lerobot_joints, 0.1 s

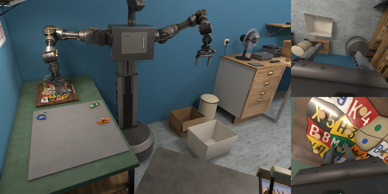R joints 81 117 -117 117 -57 -12 -51, 116 -615 33, 0 0 -100, -69 -73 0, 30. L joints -13 118 6 120 -69 19 129, 360 522 257, 0 0 -100, 0 -100 0, 110. Torso joints 795. Base. Camera 1589 -471 718, -82 33 -46, 35 93 4
{"right_j1.pos": 81.5, "right_j2.pos": 117.1, "right_j3.pos": -117.1, "right_j4.pos": 117.1, "right_j5.pos": -56.8, "right_j6.pos": -11.6, "right_j7.pos": -50.9, "right_grip.pos": 27, "left_j1.pos": -13.0, "left_j2.pos": 117.5, "left_j3.pos": 6.4, "left_j4.pos": 120.4, "left_j5.pos": -69.0, "left_j6.pos": 18.9, "left_j7.pos": 128.7, "left_grip.pos": 100, "t1.pos": 795.4, "forward.pos": 0.0, "left.pos": 0.0, "turn_left.pos": 0.0}

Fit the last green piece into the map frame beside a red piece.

{"right_j1.pos": 80.3, "right_j2.pos": 117.9, "right_j3.pos": -113.8, "right_j4.pos": 118.4, "right_j5.pos": -59.0, "right_j6.pos": -10.8, "right_j7.pos": -49.9, "right_grip.pos": 27, "left_j1.pos": -13.0, "left_j2.pos": 117.5, "left_j3.pos": 6.3, "left_j4.pos": 120.4, "left_j5.pos": -69.0, "left_j6.pos": 18.8, "left_j7.pos": 128.6, "left_grip.pos": 100, "t1.pos": 795.4, "forward.pos": 0.0, "left.pos": 0.0, "turn_left.pos": 0.0}
